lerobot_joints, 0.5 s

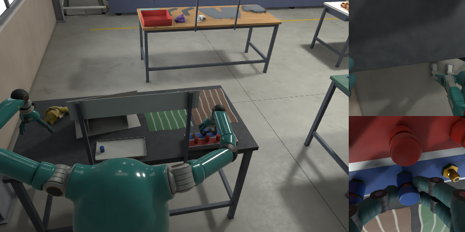R joints 58 61 -31 64 79 -79 -92, 604 -421 76, 30 20 -93, -17 97 16, 19, tips 0 -19 144, 12 15 146, -12 19 147. L joints 12 111 9 100 -69 91 -74, 372 485 266, 13 0 -99, 0 -100 0, 126, tips 0 75 145, 12 -74 147, -12 -74 147. Torso joints 481. Base. Camera -686 -185 1214, 78 -2 -62, -1 -100 3
{"right_j1.pos": 58.0, "right_j2.pos": 61.5, "right_j3.pos": -31.2, "right_j4.pos": 63.8, "right_j5.pos": 79.4, "right_j6.pos": -79.2, "right_j7.pos": -91.9, "right_grip.pos": 15, "right_thumb_x.pos": 0.0, "right_thumb_y.pos": -18.8, "right_thumb_z.pos": 144.2, "right_index_x.pos": 11.5, "right_index_y.pos": 15.5, "right_index_z.pos": 146.0, "right_middle_x.pos": -11.5, "right_middle_y.pos": 19.4, "right_middle_z.pos": 146.9, "left_j1.pos": 12.0, "left_j2.pos": 111.0, "left_j3.pos": 9.3, "left_j4.pos": 99.7, "left_j5.pos": -69.1, "left_j6.pos": 90.9, "left_j7.pos": -73.8, "left_grip.pos": 100, "left_thumb_x.pos": 0.0, "left_thumb_y.pos": 75.1, "left_thumb_z.pos": 145.5, "left_index_x.pos": 11.5, "left_index_y.pos": -74.1, "left_index_z.pos": 146.5, "left_middle_x.pos": -11.5, "left_middle_y.pos": -74.1, "left_middle_z.pos": 146.5, "t1.pos": 480.6, "forward.pos": 0.0, "left.pos": 0.0, "turn_left.pos": 0.0}

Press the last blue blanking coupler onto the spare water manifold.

{"right_j1.pos": 58.0, "right_j2.pos": 61.4, "right_j3.pos": -31.3, "right_j4.pos": 63.8, "right_j5.pos": 79.4, "right_j6.pos": -79.1, "right_j7.pos": -91.9, "right_grip.pos": 29, "right_thumb_x.pos": 0.0, "right_thumb_y.pos": -27.3, "right_thumb_z.pos": 145.2, "right_index_x.pos": 11.5, "right_index_y.pos": 26.6, "right_index_z.pos": 147.1, "right_middle_x.pos": -11.5, "right_middle_y.pos": 27.3, "right_middle_z.pos": 147.0, "left_j1.pos": 12.0, "left_j2.pos": 111.0, "left_j3.pos": 9.3, "left_j4.pos": 99.7, "left_j5.pos": -69.1, "left_j6.pos": 90.8, "left_j7.pos": -73.9, "left_grip.pos": 100, "left_thumb_x.pos": 0.0, "left_thumb_y.pos": 75.1, "left_thumb_z.pos": 145.5, "left_index_x.pos": 11.5, "left_index_y.pos": -74.1, "left_index_z.pos": 146.5, "left_middle_x.pos": -11.5, "left_middle_y.pos": -74.1, "left_middle_z.pos": 146.5, "t1.pos": 480.6, "forward.pos": 0.0, "left.pos": 0.0, "turn_left.pos": 0.0}
